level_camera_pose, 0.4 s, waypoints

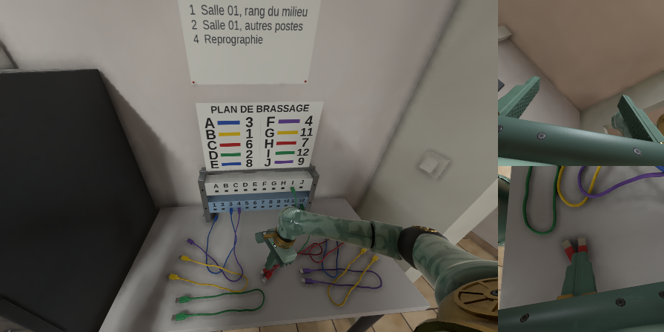R 71 603 310, -30 94 -14, -43 0 90, 0. L -390 166 -78, 13 -99 6, 78 6 -63, 110. Base. Head -25 32. Camera 1467, 0 53 85, 100 0 0
R518651328470594486457500590000 L402541231513401506578506437110 B500500500 E500500

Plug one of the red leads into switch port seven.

R516652326471594485453500588000 B500501500
